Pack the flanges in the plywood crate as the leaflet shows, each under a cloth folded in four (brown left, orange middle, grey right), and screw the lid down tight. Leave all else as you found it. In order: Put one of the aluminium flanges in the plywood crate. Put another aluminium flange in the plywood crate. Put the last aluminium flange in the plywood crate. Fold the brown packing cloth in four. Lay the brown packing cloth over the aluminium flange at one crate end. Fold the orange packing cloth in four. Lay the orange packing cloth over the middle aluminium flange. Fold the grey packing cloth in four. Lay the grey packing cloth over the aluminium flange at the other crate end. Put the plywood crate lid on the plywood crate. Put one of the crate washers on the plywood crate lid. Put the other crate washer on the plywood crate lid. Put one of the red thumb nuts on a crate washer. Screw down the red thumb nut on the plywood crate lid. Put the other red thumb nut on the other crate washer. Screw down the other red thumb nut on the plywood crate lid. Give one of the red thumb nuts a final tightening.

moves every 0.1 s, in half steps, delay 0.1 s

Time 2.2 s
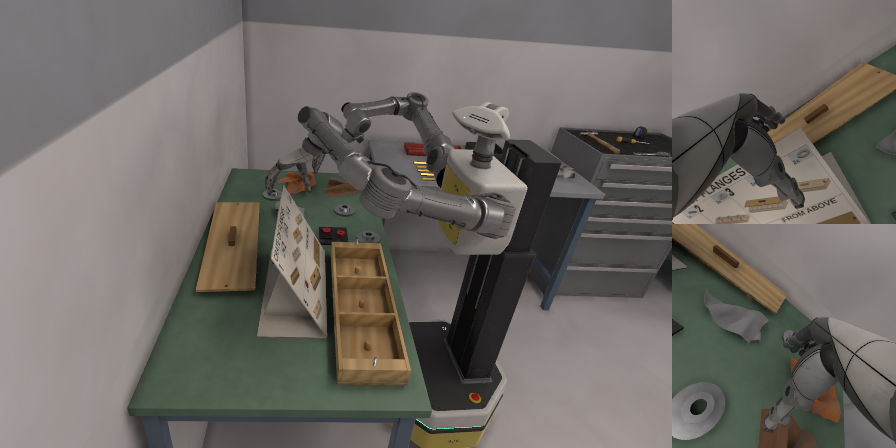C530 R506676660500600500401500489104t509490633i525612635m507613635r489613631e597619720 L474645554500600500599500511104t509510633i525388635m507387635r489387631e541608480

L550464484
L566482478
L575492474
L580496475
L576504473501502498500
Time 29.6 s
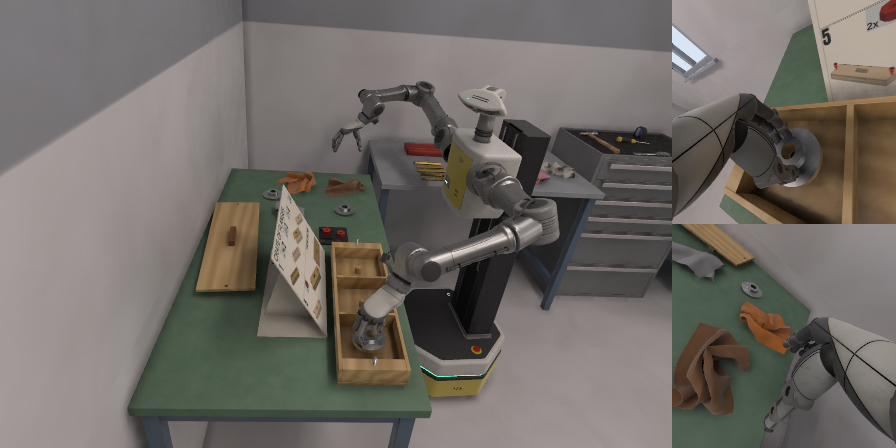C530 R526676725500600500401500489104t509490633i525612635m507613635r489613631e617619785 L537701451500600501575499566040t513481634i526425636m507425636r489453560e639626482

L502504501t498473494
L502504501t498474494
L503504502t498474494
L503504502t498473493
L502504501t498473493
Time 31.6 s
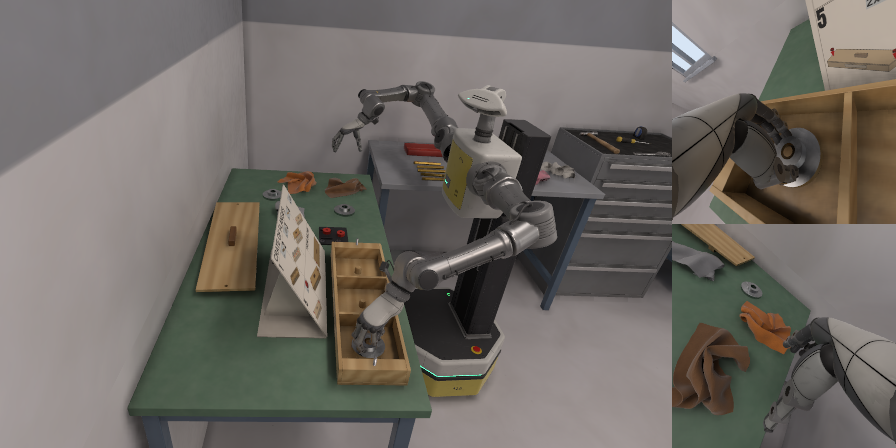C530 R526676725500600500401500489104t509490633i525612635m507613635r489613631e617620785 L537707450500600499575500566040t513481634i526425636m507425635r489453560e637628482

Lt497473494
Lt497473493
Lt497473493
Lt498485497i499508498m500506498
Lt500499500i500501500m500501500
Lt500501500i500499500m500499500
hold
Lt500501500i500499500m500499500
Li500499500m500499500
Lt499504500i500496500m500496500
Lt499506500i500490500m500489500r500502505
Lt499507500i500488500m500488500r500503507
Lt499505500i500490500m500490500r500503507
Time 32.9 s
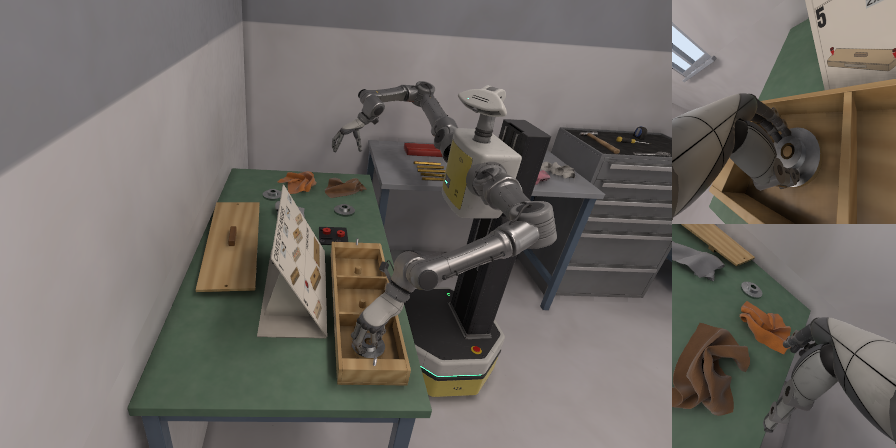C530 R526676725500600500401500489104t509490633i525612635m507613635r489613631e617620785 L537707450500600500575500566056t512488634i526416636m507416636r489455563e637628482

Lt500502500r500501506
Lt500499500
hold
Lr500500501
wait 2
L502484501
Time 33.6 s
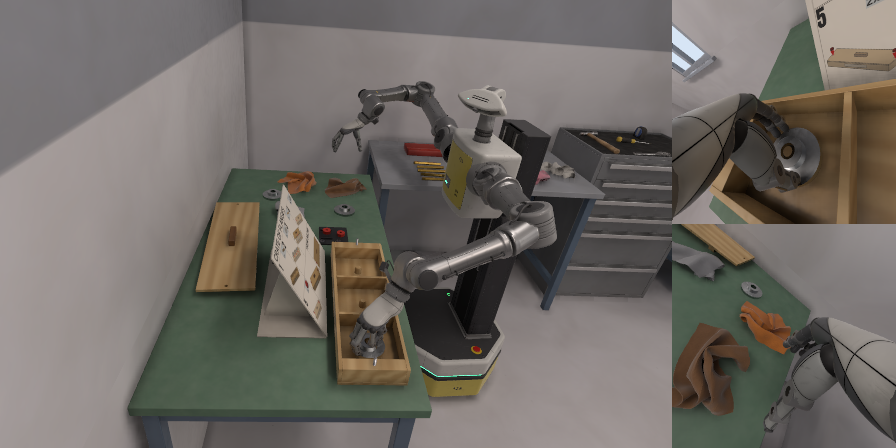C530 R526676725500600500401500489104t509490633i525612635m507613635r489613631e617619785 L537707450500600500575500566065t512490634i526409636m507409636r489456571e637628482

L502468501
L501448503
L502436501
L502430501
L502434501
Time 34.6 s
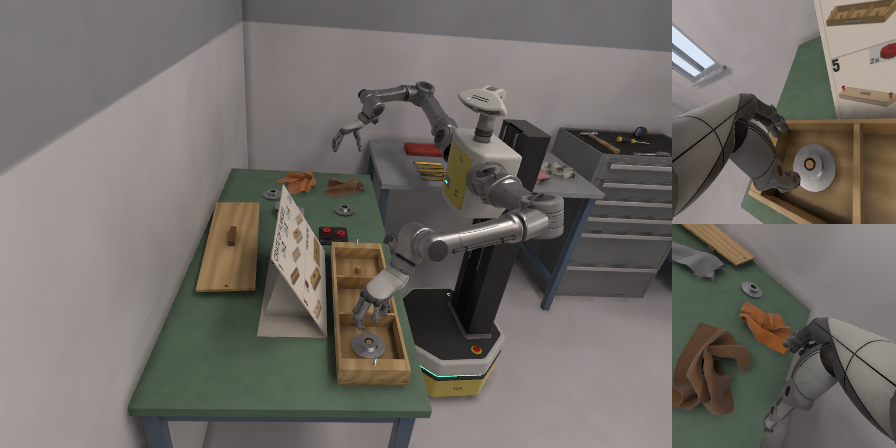C530 R526676725500600500401500489104t509490633i525612635m507613635r489613631e617620785 L537686450500600499575500566065t512490634i526409636m507409636r489456571e641622483

L502498501
hold
Rr500499500
Rr499479500
Ri501500500r499445485
Rr500437458
Rr501456444
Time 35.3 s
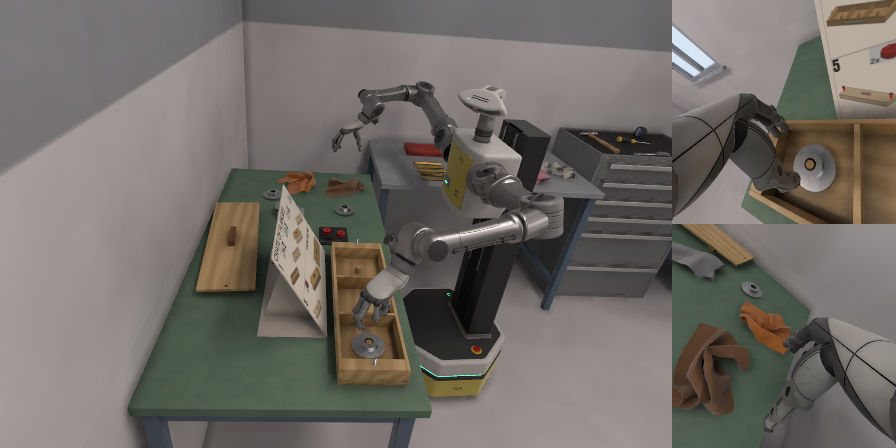C530 R526676725500600500401500489104t509490633i526612635m507613635r488559615e617620785 L537686450500600500575500566065t512490634i526409636m507409636r489456571e641622483

Rr502484457
hold
Rr501500494
Rt501504501i500498501m500498500 L502496504
R497498498t501507501i500494501m500495500 L503490511
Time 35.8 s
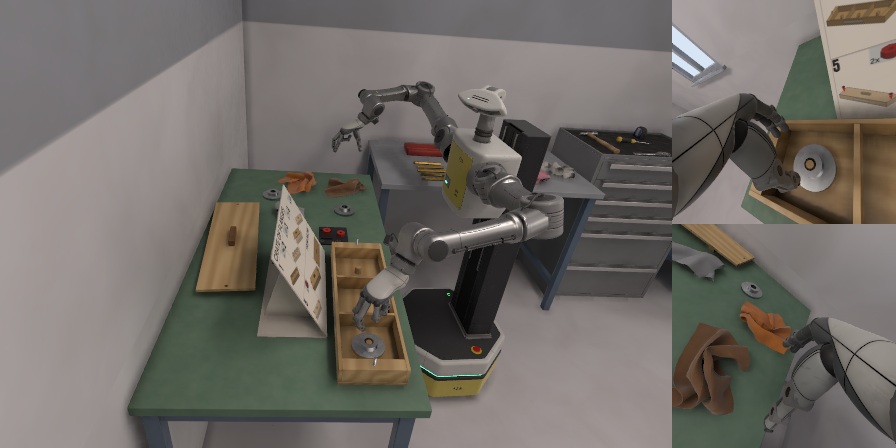C530 R526676725500600500401500489104t509491633i526612635m507612635r490543572e617620785 L537686450500600500575500566065t512490634i526409636m507409636r489456571e641622483

R490498494t501509500i500491500m500492500 L503484521
R485500490500498500500t502510500i500492499m500490500 L502476534500498500500
R478500486t502510500m500489500 L503468547
R471502482500498500500t502510500i500495499m500489500 L505462560
R467502477500498500500t501505500i500495500m500495500 L503464570500502500500
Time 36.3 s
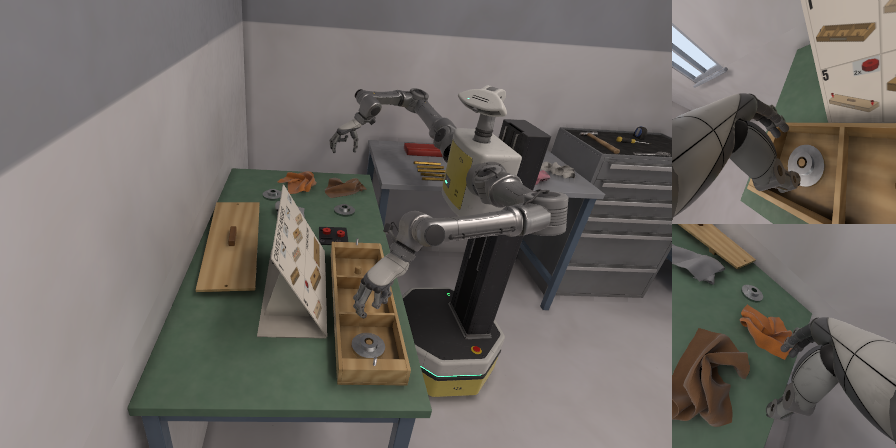C530 R520676721501600500401501488076t511506634i526600635m506597635r490543572e608632785 L538679460500600499575501566065t512490634i526409636m507409636r489456571e644619484

R464500475t501504500i500494500m500495500 L498474579500508500500
R462498474502498501500i500494500m500496500 L497484581500512500500
R462498474501496503500t500504500i500498500m500498500 L496492582503516499500
R465500473t501514499i500494500m500494499r500500497 L496496585503516499500
R465500473500498500500t500502500i500498500m500499500r499500500 L495498587501516498500
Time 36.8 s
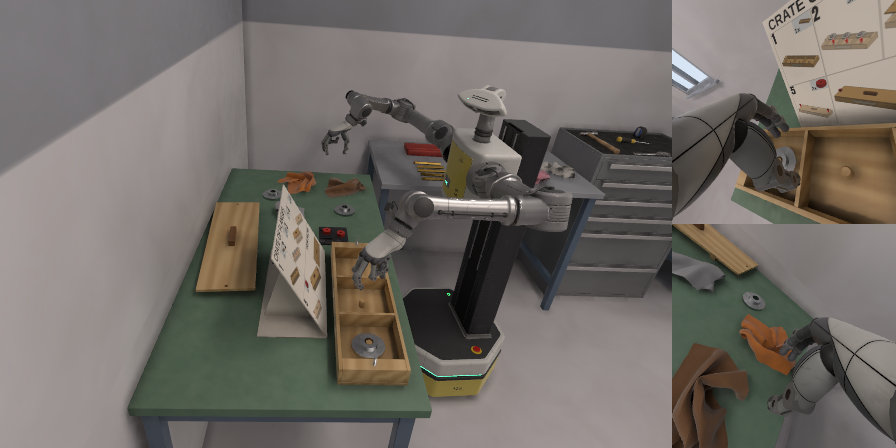C530 R510677714500600500401500486062t513514634i526592635m506591635r490543571e593642781 L537676482500600499581501558065t512490634i526409636m507409636r489456571e644618484

R464500475500498500500t499497500i500499500 L492500587500516500500
R462498474499496502500 L492502587503516499500
R462500474 L493500586503516499500
R464500475501498503500 L494498584500516500500
R464500475502498501500r501500500 L495498587500516500500e464504501
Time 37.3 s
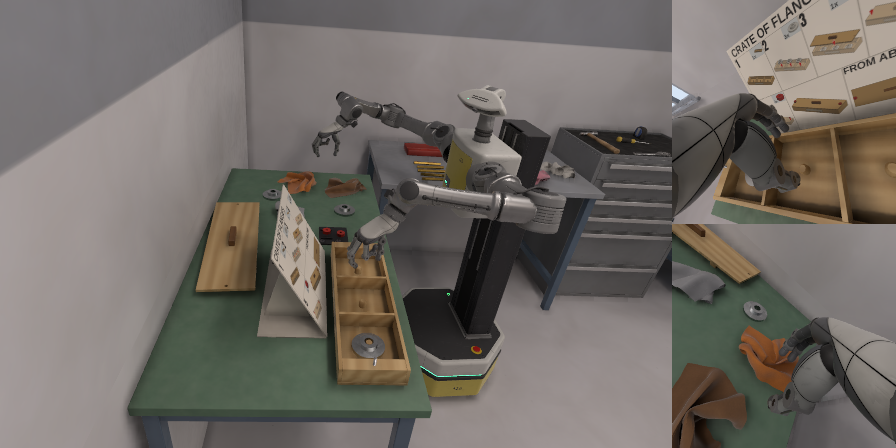C530 R499677707501600500401500483063t512511634i526591635m506591635r489543571e581648774 L535676505500600499589501546065t512490634i526409636m507409636r489456571e639619484

R464498475500498500500 L495498587501516498500
R464498475499498502500 L493500586501516498500
R464500475499496502500 L493500586502516501500
R464498475 L493500586502516501500
R465500473501498503500 L494500584500516500500
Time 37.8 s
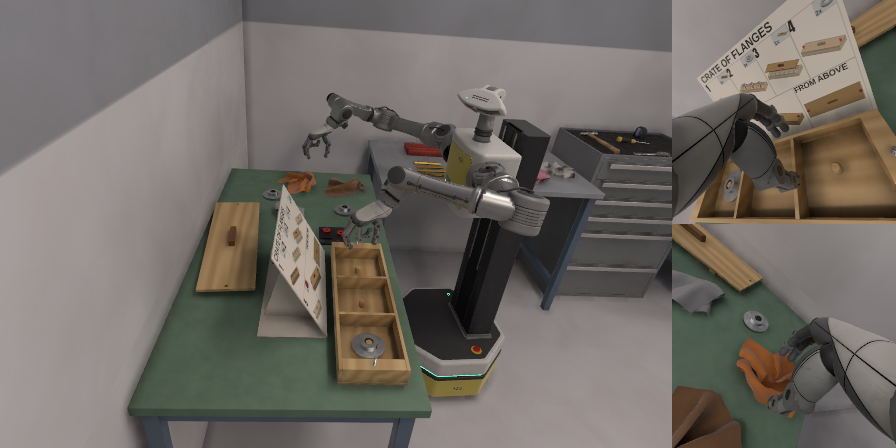C530 R489677700501600500402501481064t512511634i526591635m506591635r490543571e570651766 L533676528499600499595501532065t512490634i526409636m507409636r489456571e628622484

R463500472501498503500 L493498586500514500500
R464498475 L495498587501516498500
R464498475499498502500 L493500586501516498500e438506516
R464498475499496502500 L494500584502516501500e437506522
R464500475 L493498586502516501500
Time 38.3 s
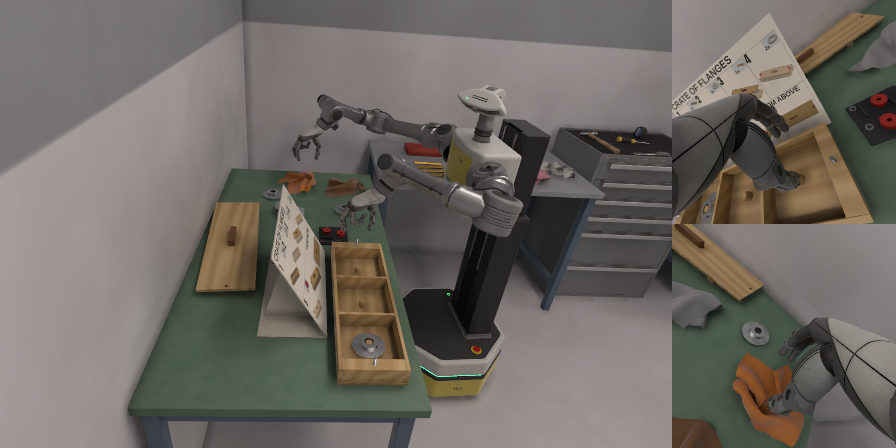C530 R478678693501600500402501478064t512511634i526591635m506591635r490543571e561652757 L530677551500600500598500518065t512490634i526409636m507409636r489456571e612624488

R464498475502498501500 L493500586500516500500
R463498472501498503500 L493500586500514500500
R463498472499498502500 L496500585500514500500
R464500475499498502500 L496500585500516500500
R464500475501498503500 L493500586502516501500
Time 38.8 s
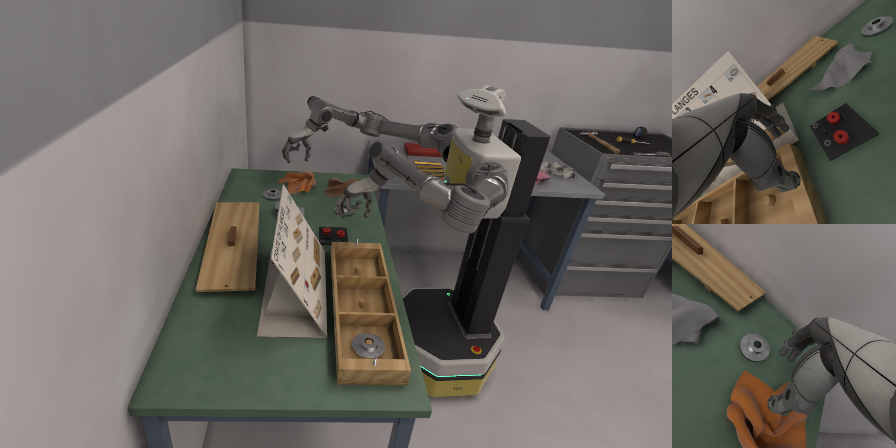C530 R467678686501600500403501476064t512511634i526591635m506591635r490543571e554652747 L529677574500600499600500504065t512490634i526409636m507409636r489456571e593627497

R465498473501496503500 L493500586502516501500
R465498473 L494498584500516500500
R464498475499498502500 L494498584500516500500
R466502476 L493498586502516501500
R468506475500498500500 L495500587502516501500
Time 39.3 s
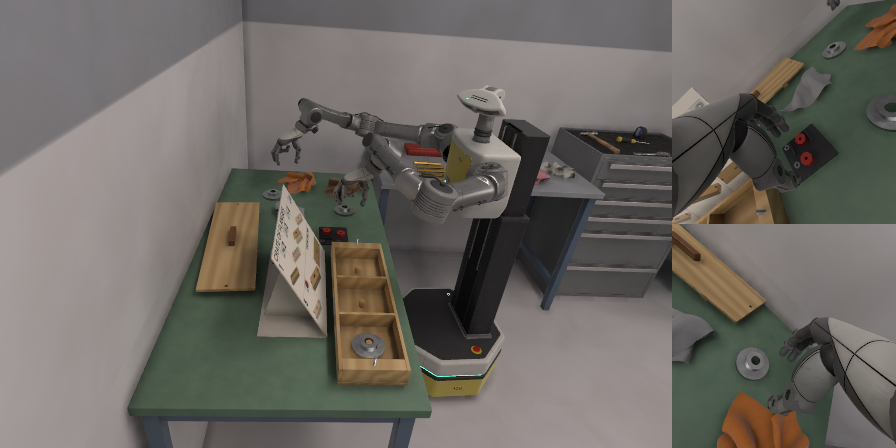C530 R457678679501600500403500474064t512511634i526591635m506591635r490543571e547651737 L526677597500600499599500489065t512490634i526409636m507409636r489456571e576629511

R472510477 L496500585502516501500
R475514480501498503500e486514463 L494500584502514501500
R478522482 L494500584500514500500
R482528484 L494500584500516500500
R485532486 L495508579502516501500
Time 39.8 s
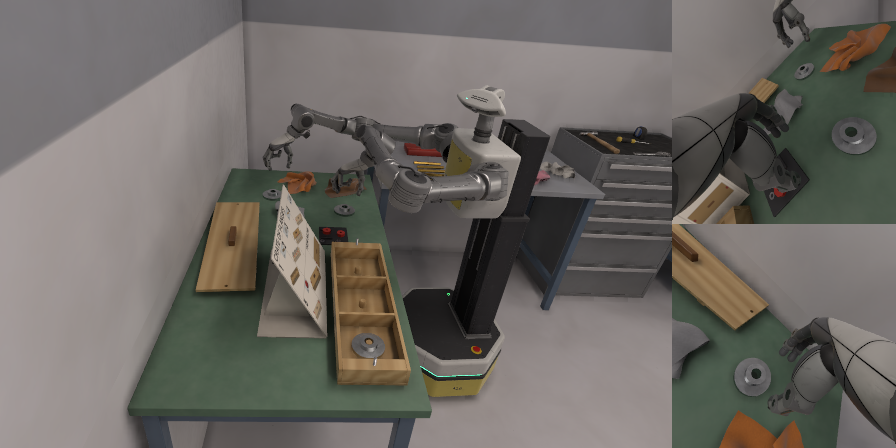C530 R449684674501600500404500472064t512511634i526591635m506591635r490543571e543653728 L524678621501600499597499475065t512490634i526409636m507409636r489456571e563630528

R488536485 L496518571502514501500
R489538488 L496536559502508501500
R490542489 L496550552502504501500
R490542489 L498562544
R493542489 L498570537
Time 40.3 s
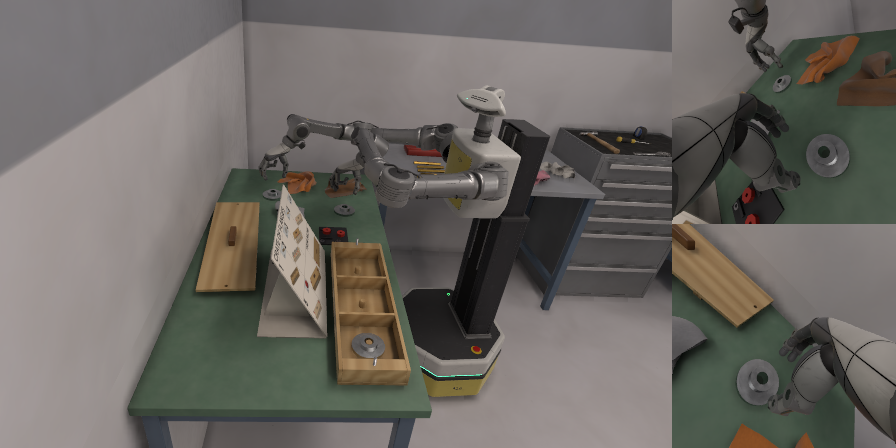C530 R446695671500600500404500472064t512511634i526591635m506591635r490543571e542657723 L523689637501600499595499468065t512489634i526409636m507409636r489456571e555637542

R493536489e496508481 L500564531
R494528491e496500483 L500552526
R497518493e495498485 L500538519
R500514496e496498488 L503528511
L503514507
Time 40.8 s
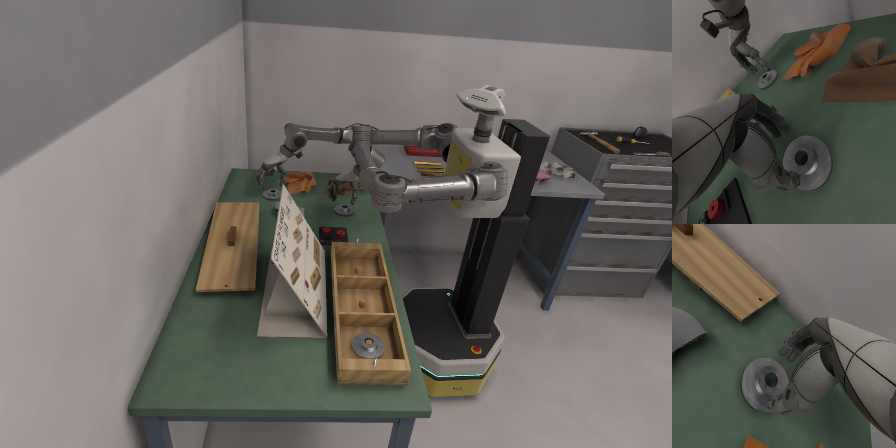C530 R444703669500600500404500473064t512511634i526591635m506591635r490543571e542658721 L522702643500600500595499468065t512489634i526409636m507409636r489456571e553645548

R501498498 L502502501
hold
hold
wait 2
R507496497 L502498497
L502500494
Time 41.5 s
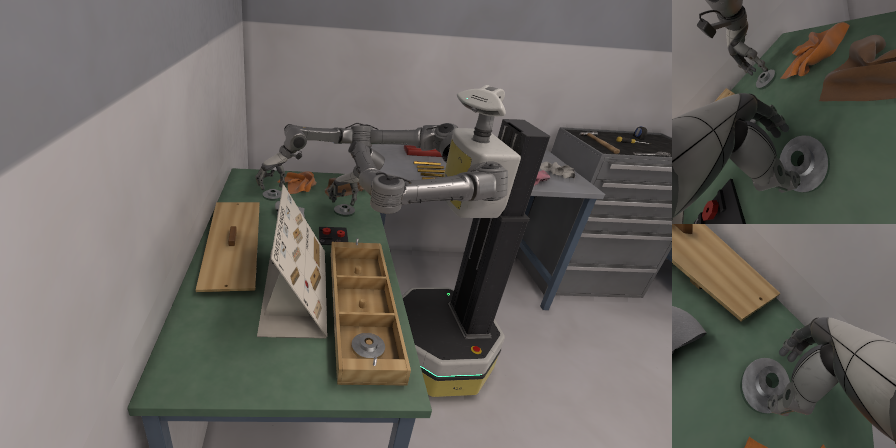C530 R444703669500600500404500473064t512511634i526591635m506591635r490543571e542658721 L522703644500600500595500468065t512489634i526409636m507409636r489456571e553645548

hold
R504496498
hold
hold
R503502499 L504502500
R503506499 L507506500
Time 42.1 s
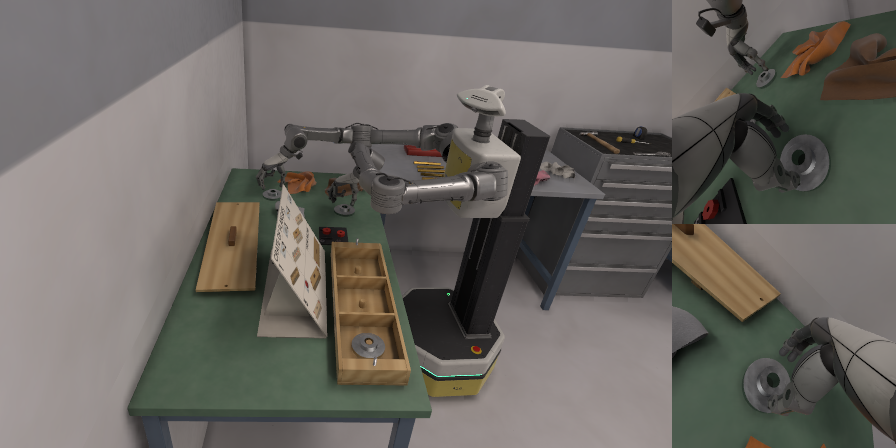C530 R444703668500600500404500473064t512511634i526591635m506591635r490543571e542658721 L522703643500600500595500468065t512489634i526409636m507409636r489456571e553645548

R503512499 L507512500
R501516498 L509514501
R501518498 L507518500
R504518498 L506518499
R504514498 L503514499
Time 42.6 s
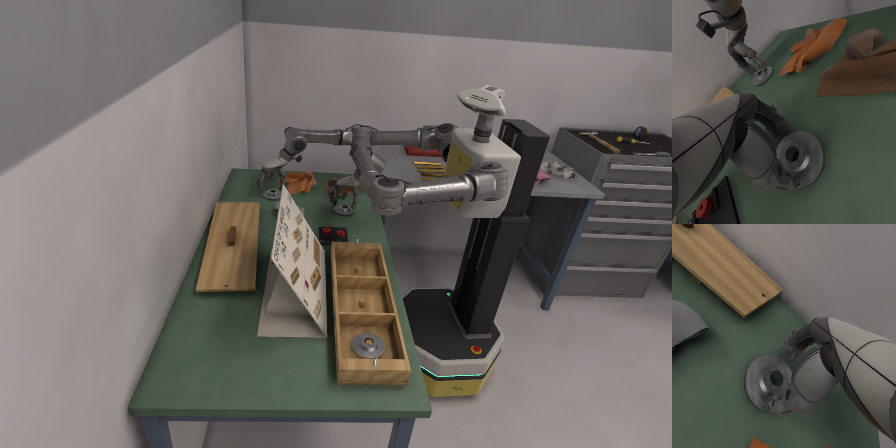C530 R444707669500600500404500472064t512511634i526591635m506591635r490543571e542660721 L523707643500600500595500468065t512489634i526409636m507409636r489456571e553648548

R503508499 L503508499
R503502499 L503504499
hold
hold
hold
Rt501504500i500496500m500497500 Lt501496500i500503500m500504500
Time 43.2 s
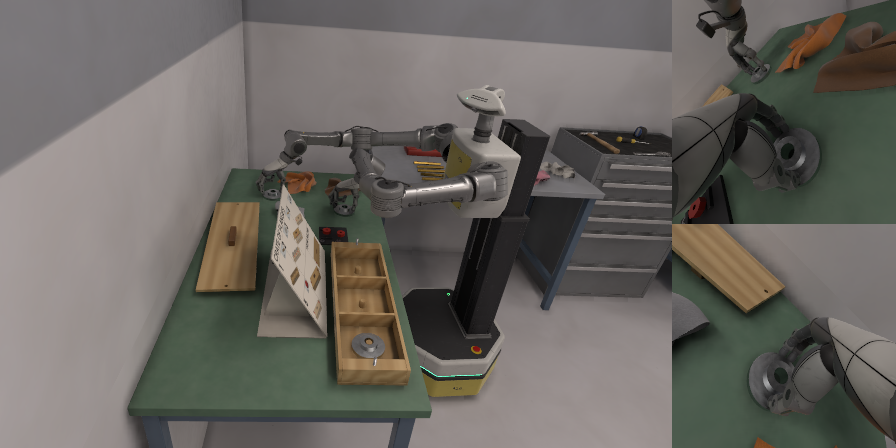C530 R444710668500600500404500473064t512511634i526591635m506591635r490543571e542661721 L523709644500600500595500468065t512489634i526409636m507409636r489456571e553649549

Rt501505500i500495500m500495500 Lt501495500i500504499m500505499
Ri500495500 Lt501495500m500505499
Rt501504500i500495500m500495500 Lt501496500i500505500m500505500
Rt501504500i500495500m500495500 Lt501496500i500505500m500505500
Ri500495500m500495500 Lt501496500i500505500m500504500
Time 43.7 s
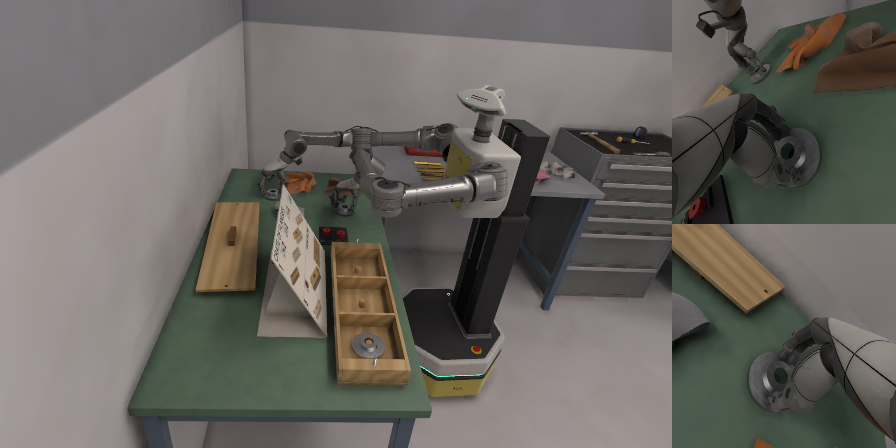C530 R444709668500600500404500473050t513517634i526583635m506584635r490543571e542661721 L523709644500600500595500468051t513483634i526415635m507417635r489456571e553649549

Rt500499500i500495500m500495500 Lt500501500i500505500m500505500
Ri500495500m500495500 L501498498i500504500m500505500
Ri500495500m500495500 Li500504500m500505500
R503498499500498500500i500495500m500495500 Li500504500m500505500
Ri500495500m501500500 Li500504500m500505500
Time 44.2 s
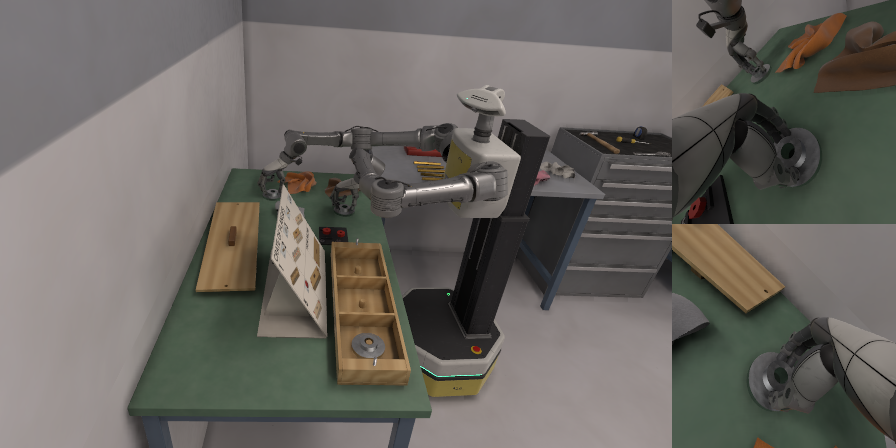C530 R444709669500600500404500472044t513516634i526576635m506577636r490543571e542661721 L523709644500600500595500468046t513484634i526422635m507423635r489456571e553649548

Rt501510499i500497499m500497499r500500499 Li500504500m500499500
Rt502521497i499494498m500493497r500500497 Li500504500
Rt502529494i498490497m499488496 Lt500498500i500499500m500501500
Rt502526495i498488497r500500497 Lt501488499i499504499m500507498r500500499
Rt502526494i498486497m500487496r500500497 Lt502478497i499508498m500511497r500500497
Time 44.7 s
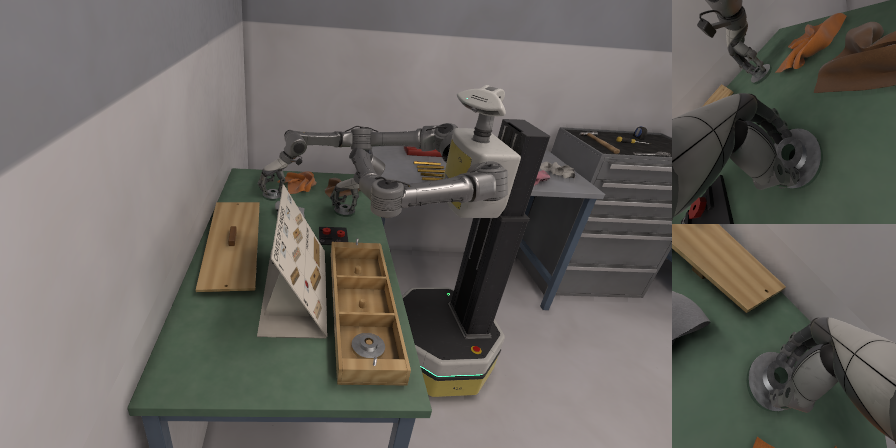C530 R444710669500600500404500472040t513519634i525576635m506576635r490543568e542661721 L523709644500600500595500468043t513484634i526424635m507425635r489456571e553649548

Rt502526494r500500497 Lt502472495i498513497m499513496
Rt501522495i499488497m500489496r500500497 Lt502474495r500500497
R504496498t501518497i499490498m500491497r500500497 Lt502473494i498514497m499514496r500500497
Rt501518497r500501497 Lt502473494r500500497
Rt500518497r500501497 Lt502473494r500499497
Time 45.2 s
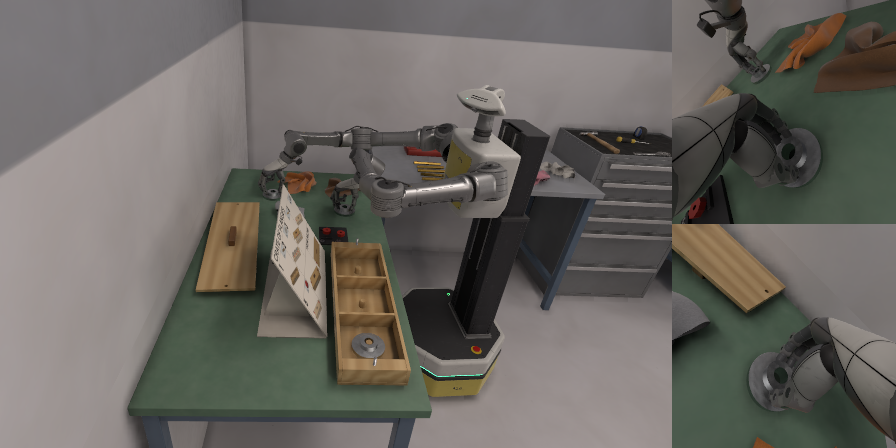C530 R444710669500600500404500472040t513519634i526575635m507576635r490544563e542661721 L523709644500600500595500468040t513482634i525425635m506426635r489456566e553649548

Rt500519497 Lt502473494r500499497
Rt500519497r499501498 Lt501473494r500499497
R503490499t500519497 L503492499t501473494r500499497
R503478499t500519497r500502499 L504482498t501473494
R504468498t500519497r500502499 L504470498t501473494r500499498
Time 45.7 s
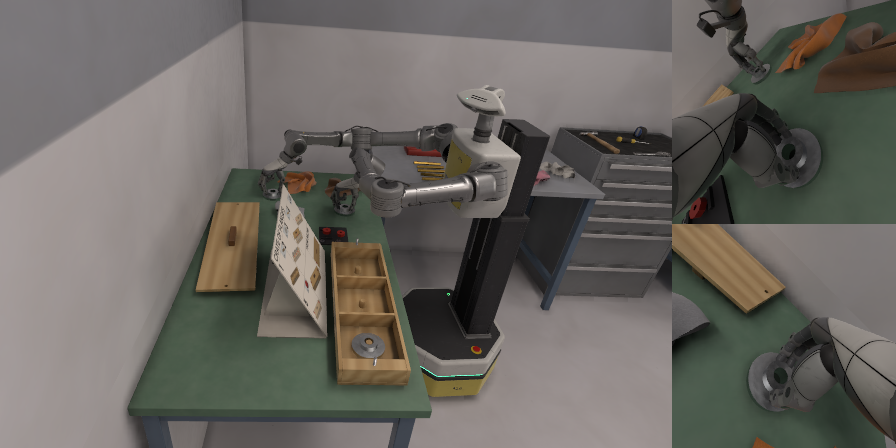C530 R443708669500600500404500472040t513519634i526575635m507576635r489545561e542660721 L523708644500600500595500468040t513482634i526425635m506427636r489455561e553648548

R504464498t500519497 L503466499t501473494r500499499
R504470498t500520496 L501472498t501473494
Rt501523495i498489497m500489497 L501486498t501473494
Rt501526494i498487496m500488496 Lt501473494
Rt501527494 Lt501473494
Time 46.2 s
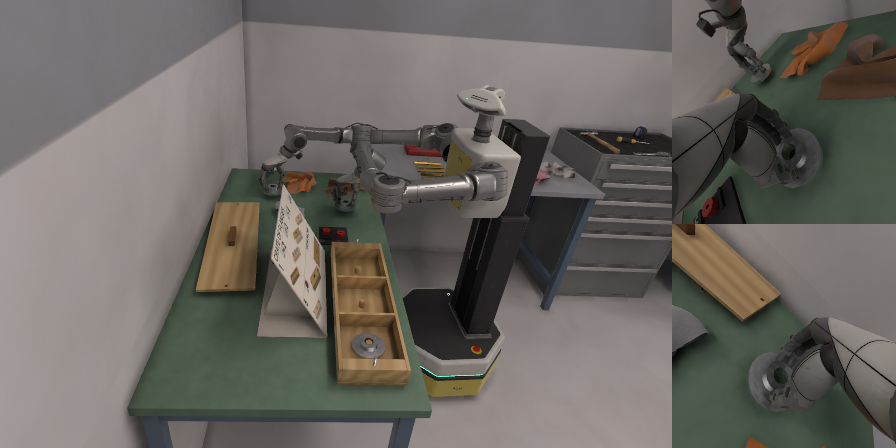C530 R444703668500600500404500472040t513519634i526575635m507575635r489547560e542658721 L523703644500600500595500468040t513482634i526425635m506427636r489454560e553645548

Rt501527494 Lt500473494
R504492498t501527494 L504490498t500473494
R503486499t501527494 L504478498t500473494
R503478499t501527494 L503464499t500473493
R506472499t501527494 L503450499t500473493
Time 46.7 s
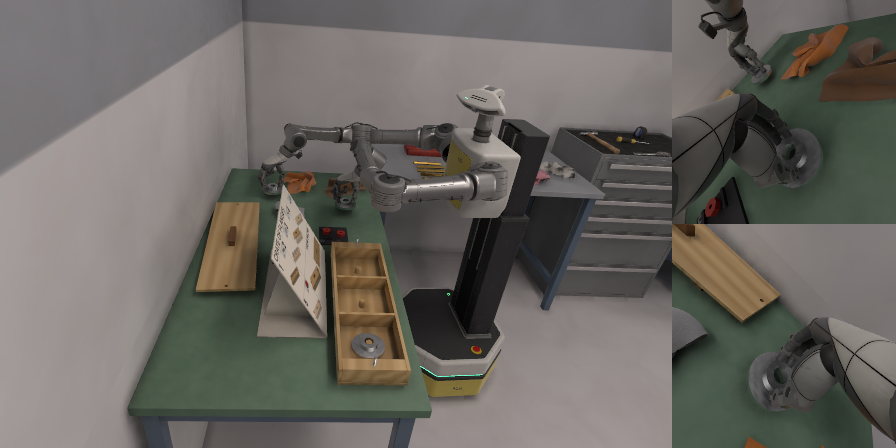C530 R443701669500600500404500472040t513519634i526575635m507575635r489547560e542657721 L523700644500600500595500468040t513482634i526425635m506427636r489454560e553642548

R506466499t501527494 L502438497t500473494
R504460498t501527494 L503426495t500473494
R504456498t501527494 L503430483t499473494
R504454498t500527494 L504440467500496500500t499473494
R504456498t500527494 L509460449500492500500t499473494
